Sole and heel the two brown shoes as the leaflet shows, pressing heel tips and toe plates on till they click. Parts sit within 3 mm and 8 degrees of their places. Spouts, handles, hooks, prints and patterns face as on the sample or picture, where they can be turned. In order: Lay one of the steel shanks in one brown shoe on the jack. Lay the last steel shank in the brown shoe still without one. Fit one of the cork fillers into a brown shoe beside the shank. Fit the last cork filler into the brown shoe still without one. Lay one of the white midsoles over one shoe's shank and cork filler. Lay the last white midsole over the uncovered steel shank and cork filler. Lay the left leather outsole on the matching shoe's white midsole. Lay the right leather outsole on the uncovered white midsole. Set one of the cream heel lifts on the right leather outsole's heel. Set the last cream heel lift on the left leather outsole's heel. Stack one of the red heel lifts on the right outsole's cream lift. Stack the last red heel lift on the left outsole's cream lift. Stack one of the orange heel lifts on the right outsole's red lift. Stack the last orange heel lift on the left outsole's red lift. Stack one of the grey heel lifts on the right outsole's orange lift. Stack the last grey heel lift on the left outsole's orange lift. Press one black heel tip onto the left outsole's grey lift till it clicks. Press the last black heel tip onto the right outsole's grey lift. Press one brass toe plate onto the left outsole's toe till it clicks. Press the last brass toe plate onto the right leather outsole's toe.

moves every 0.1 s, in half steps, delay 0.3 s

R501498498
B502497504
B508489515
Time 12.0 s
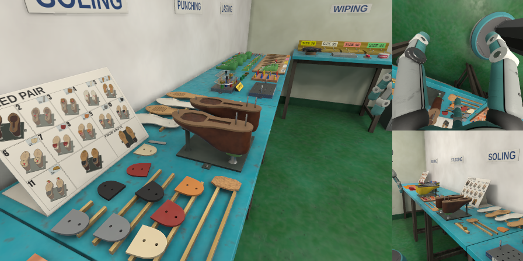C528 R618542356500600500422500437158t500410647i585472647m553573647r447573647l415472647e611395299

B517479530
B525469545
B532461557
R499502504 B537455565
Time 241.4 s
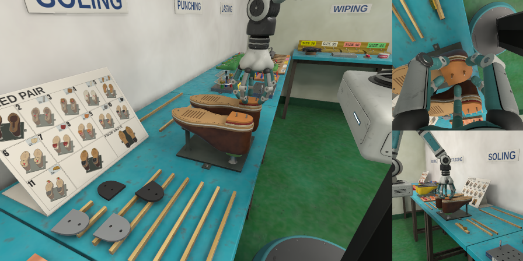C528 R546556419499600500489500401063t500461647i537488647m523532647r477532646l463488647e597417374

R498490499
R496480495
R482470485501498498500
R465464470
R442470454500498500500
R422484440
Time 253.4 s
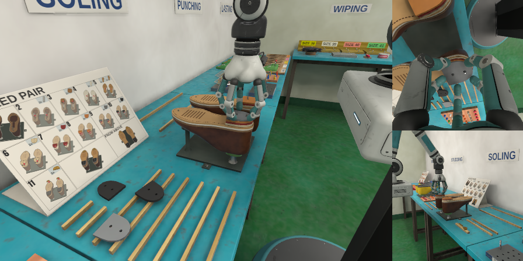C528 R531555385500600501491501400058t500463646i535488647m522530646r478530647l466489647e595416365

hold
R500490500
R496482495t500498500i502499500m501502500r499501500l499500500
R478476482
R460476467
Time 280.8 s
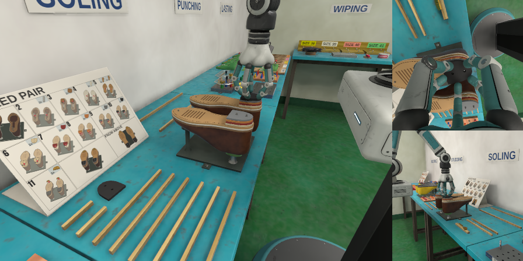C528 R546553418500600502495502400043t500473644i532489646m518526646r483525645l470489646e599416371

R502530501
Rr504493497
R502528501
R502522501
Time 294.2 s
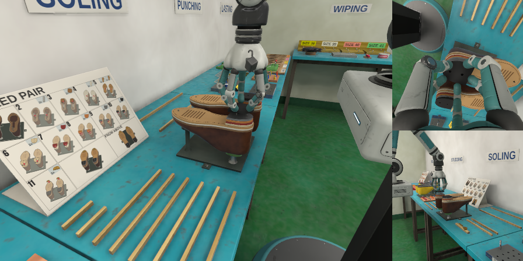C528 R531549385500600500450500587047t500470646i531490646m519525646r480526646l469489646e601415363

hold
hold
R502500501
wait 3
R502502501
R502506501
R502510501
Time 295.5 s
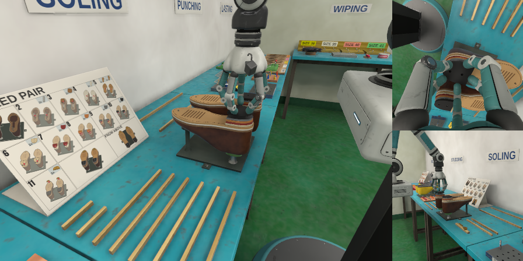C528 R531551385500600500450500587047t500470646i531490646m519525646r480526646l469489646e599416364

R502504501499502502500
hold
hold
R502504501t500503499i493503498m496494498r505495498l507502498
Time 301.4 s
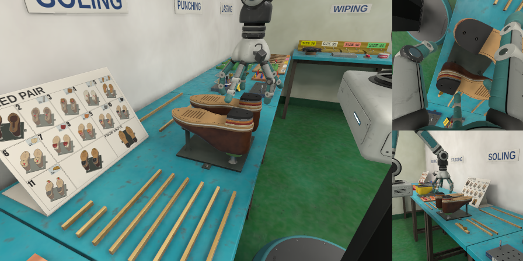C528 R539548406500600499442501581123t500428647i611464631m540555647r460555647l391465632e602415366

R539500594503486500500t500508500m493491500r507491500
R539498594501486498500t500508500m493491500r507491500
R539498594501488498500t500508500m493491500r507491500
R539504591500488500500t500508500m493490500r507490500
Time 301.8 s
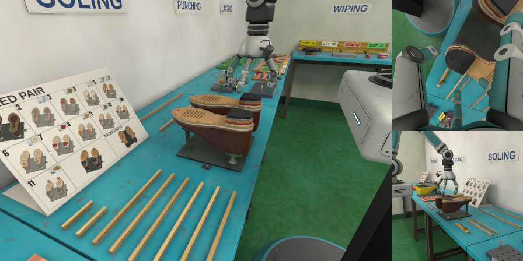C528 R546548424500600499434501575103t500436647i611464631m534547647r467546647l391465632e600416372

R538510585502488501500t500510500m493490500r507490500
R534520580503488500500t500511500m493490500r507490500
R531532574503488500500t500511500m493490500r507490500
R527548566501490498500t500511499m493490499r507491499
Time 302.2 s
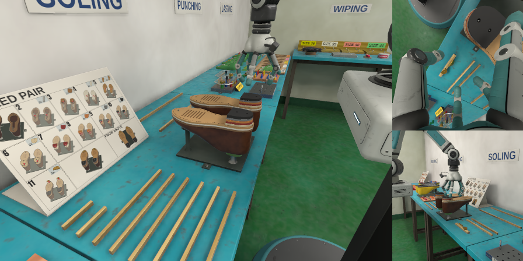C528 R555549446500600499427501568076t500447647i611464631m525535647r476534647l391465632e597418381

R526562557501492498500t500511499m496495499r504495499
R522572552503494500500t500511500m497495500r503496500
R521578547502494501500t500511500r501498500
R519578543502494501500t500501500m499498499r501498499
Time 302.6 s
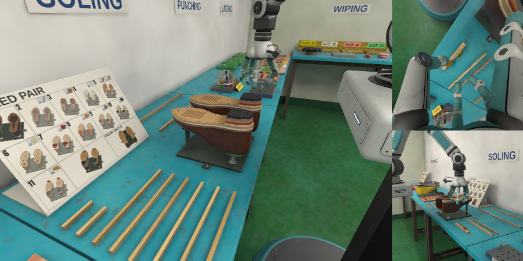C528 R561557461500600499421501562048t500461646i611464631m517523647r484523647l391465632e595423394

R518570537502494501500t500507497i500500499m494493496r505493496l499499498
R514554529t500502500i502500498m499500500r500499500l497499497
R510532517503498500500t500503501r499501501
R505516506501498498500t500501502m502503502
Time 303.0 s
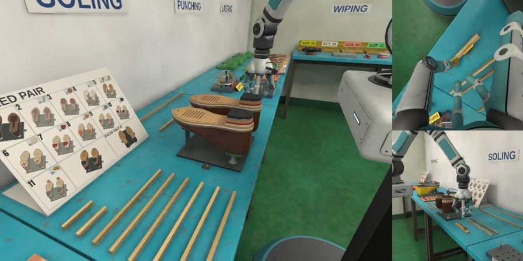C528 R565574472500600499418500558037t500470646i611464631m515520646r486520646l391465632e591432409

R502504501t500503499i503499497m499498499r502498499
Rt500502500i502499498m501501500r500501500l498499498
Rl498499498
hold
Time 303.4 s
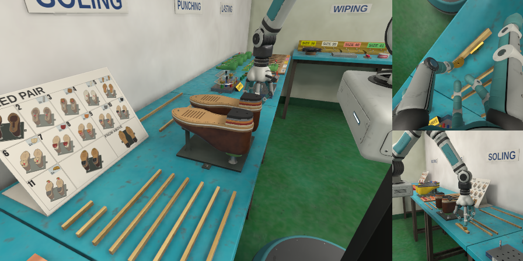C528 R567581475501600500417501556033t500474647i609465633m514520647r486519646l391465633e590438416

Ri504499496l496499496
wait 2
Rl498499498
hold
R502498497
R501498496l496499496
hold
R501498498
Rl497499498
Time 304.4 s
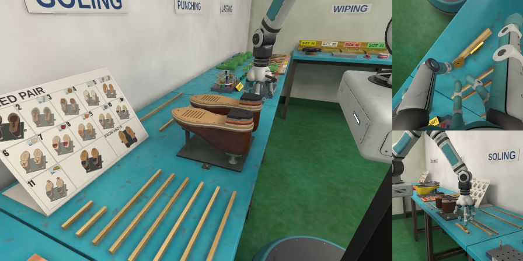C528 R567581475501600500417501556033t500475647i609465633m514520646r486520646l391464633e590438416

hold
R501506498l497499497
R501518498502502501500
R500534497
R501544496499504502500
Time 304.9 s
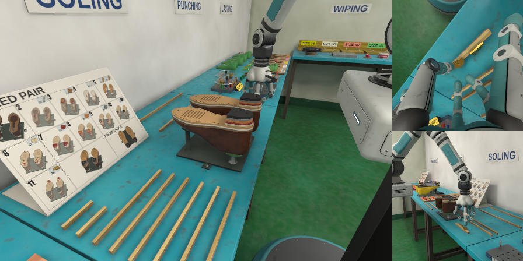C528 R567581475501600500417501556033t500475647i609465633m514520646r486520646l389464631e590438416

R501544498
R501534498
R501520498
R501508498
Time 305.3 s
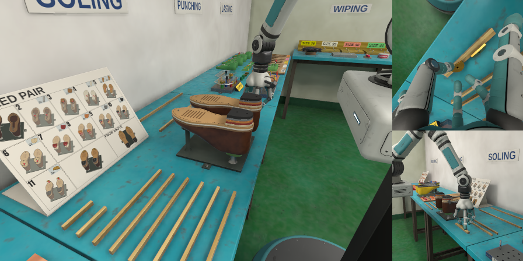C528 R567587475500600500418500558033t500475647i609465633m514520646r486520646l387463629e589442419

R502502497
hold
hold
Rt500502500m499499500r500499500
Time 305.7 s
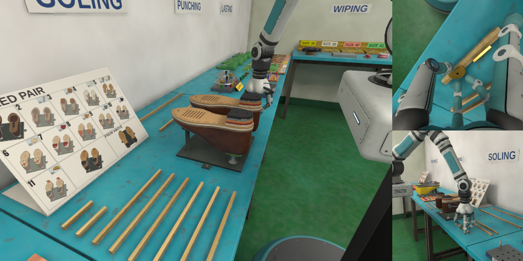C528 R567593475500600499419500558033t500475647i609465633m514520646r486520646l387463629e588445422

Rt500505500m497496500r502497500
Rt500505500
Rt500505500m497496500r503497500
Rt500505500m497496500r503497500
Rt500505500m497496500r502496500
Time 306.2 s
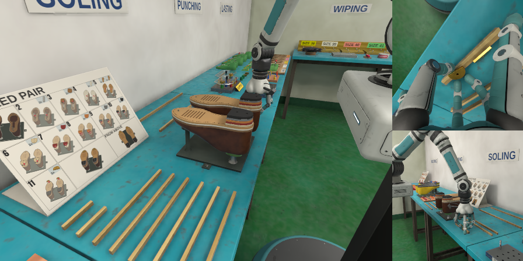C528 R567593474500600500419500558029t500478647i609465633m513518647r487518646l387463629e588445422

Rt500505500m497496500r502496500
Rt500501500m498497500r503496500
Rt500503498i503499497m499498498r501498499
R501500498t500506496i501499499m497496496r503497497l505501504
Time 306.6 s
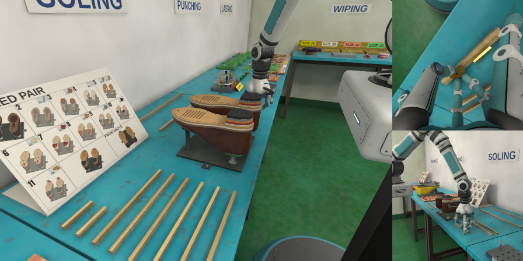C528 R567593474500600500419500558019t500484647i609465633m510514647r489515647l387463629e588445422

Ri498500501m497496497l506502505
Rt500506497i497501503r503496497l506502505
R501498498i496501503m498496499l506502505
Rt500504499i497501502l506502505
R501498498i497501503m498496498l506502504
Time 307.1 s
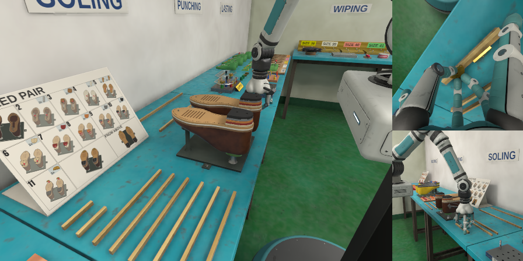C528 R567593474500600500419500558015t500486646i609465633m509512645r490514646l390464631e588445422

R501496498i494502504l506502504
Rl506502504
R501496498i497501502l507502504
R501494498l507502504
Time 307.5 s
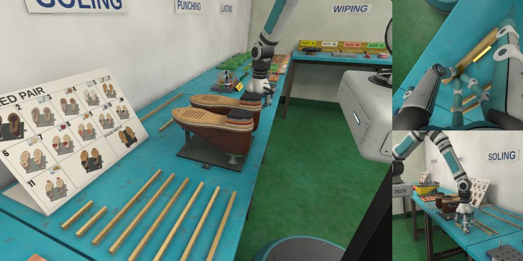C528 R567593475500600500419500558011t500488645i604466637m508511646r491513645l397466637e588445422

R501490498l506502503
R501488498l505502503
R501486498
R501486498
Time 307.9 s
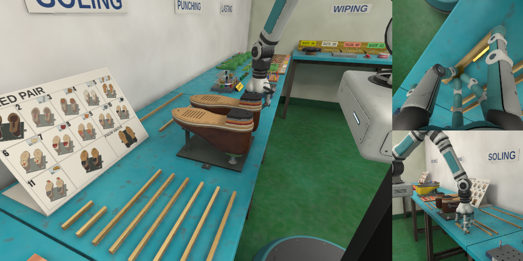C528 R567592475500600500419500558011t500488646i596469643m508511646r491513645l405469642e588445422

hold
hold
hold
R500492497
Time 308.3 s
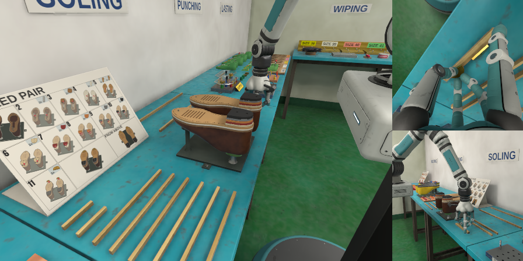C528 R567590475500600500419500558011t500488646i596469642m508511646r491513645l410471645e588443421

R495484494
R485472490
R476460483500498500500
R465442477
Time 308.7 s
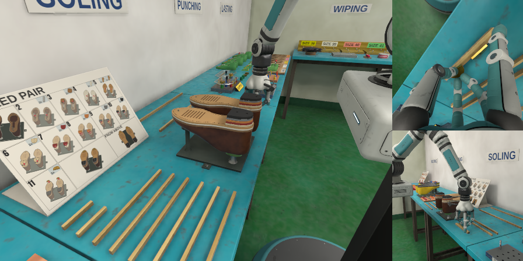C528 R566589474500600500419500558011t500488646i596469642m508511646r491513645l410471645e588443420

R455426473500496500500
R446416469500496500500
R439414464500494500500
R436418462500494500500
